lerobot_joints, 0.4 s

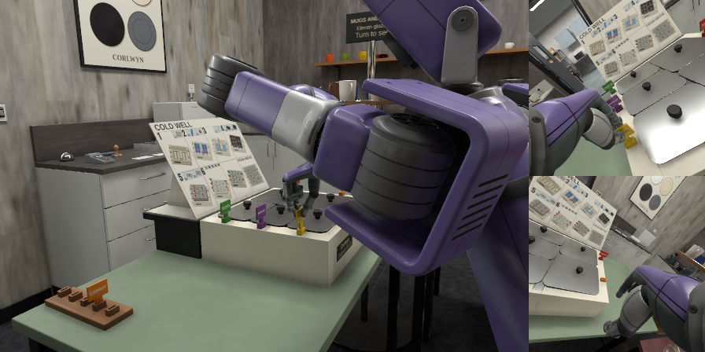R joints 138 102 -92 128 72 -65 34, 434 -401 243, 17 -2 -99, 98 -9 17, 32, tips 16 15 124, 15 80 125, 6 44 75, -10 40 66. L joints 139 8 -106 115 68 -96 130, 461 -29 172, 9 3 -100, -91 -40 -10, 0, tips 15 -38 124, 24 -52 126, 7 -52 125, -10 -42 56. Torso joints 390. Base. Camera -158 569 426, 77 -61 -19, -63 -78 -2
{"right_j1.pos": 137.8, "right_j2.pos": 102.4, "right_j3.pos": -91.9, "right_j4.pos": 128.3, "right_j5.pos": 71.7, "right_j6.pos": -65.1, "right_j7.pos": 34.4, "right_grip.pos": 33, "right_thumb_x.pos": 15.5, "right_thumb_y.pos": 14.6, "right_thumb_z.pos": 124.1, "right_index_x.pos": 14.6, "right_index_y.pos": 79.5, "right_index_z.pos": 125.2, "right_middle_x.pos": 6.1, "right_middle_y.pos": 43.9, "right_middle_z.pos": 74.5, "right_ring_x.pos": -9.8, "right_ring_y.pos": 40.0, "right_ring_z.pos": 65.8, "left_j1.pos": 138.7, "left_j2.pos": 8.5, "left_j3.pos": -106.5, "left_j4.pos": 115.5, "left_j5.pos": 68.3, "left_j6.pos": -96.3, "left_j7.pos": 129.9, "left_grip.pos": 0, "left_thumb_x.pos": 15.4, "left_thumb_y.pos": -37.8, "left_thumb_z.pos": 124.0, "left_index_x.pos": 23.6, "left_index_y.pos": -51.9, "left_index_z.pos": 125.8, "left_middle_x.pos": 6.8, "left_middle_y.pos": -52.1, "left_middle_z.pos": 125.4, "left_ring_x.pos": -9.9, "left_ring_y.pos": -42.4, "left_ring_z.pos": 55.6, "t1.pos": 390.4, "forward.pos": 0.0, "left.pos": 0.0, "turn_left.pos": 0.0}

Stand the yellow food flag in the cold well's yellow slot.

{"right_j1.pos": 137.8, "right_j2.pos": 102.4, "right_j3.pos": -91.9, "right_j4.pos": 128.3, "right_j5.pos": 71.7, "right_j6.pos": -65.1, "right_j7.pos": 34.4, "right_grip.pos": 33, "right_thumb_x.pos": 15.6, "right_thumb_y.pos": 15.0, "right_thumb_z.pos": 124.1, "right_index_x.pos": 14.6, "right_index_y.pos": 79.7, "right_index_z.pos": 125.2, "right_middle_x.pos": 6.1, "right_middle_y.pos": 44.0, "right_middle_z.pos": 73.7, "right_ring_x.pos": -9.8, "right_ring_y.pos": 40.8, "right_ring_z.pos": 65.0, "left_j1.pos": 138.2, "left_j2.pos": 8.2, "left_j3.pos": -106.9, "left_j4.pos": 115.4, "left_j5.pos": 67.7, "left_j6.pos": -96.2, "left_j7.pos": 130.3, "left_grip.pos": 0, "left_thumb_x.pos": 17.2, "left_thumb_y.pos": -51.6, "left_thumb_z.pos": 119.0, "left_index_x.pos": 22.1, "left_index_y.pos": -45.2, "left_index_z.pos": 122.3, "left_middle_x.pos": 5.9, "left_middle_y.pos": -45.3, "left_middle_z.pos": 122.0, "left_ring_x.pos": -9.9, "left_ring_y.pos": -42.0, "left_ring_z.pos": 56.3, "t1.pos": 390.4, "forward.pos": 0.1, "left.pos": -0.1, "turn_left.pos": 0.0}
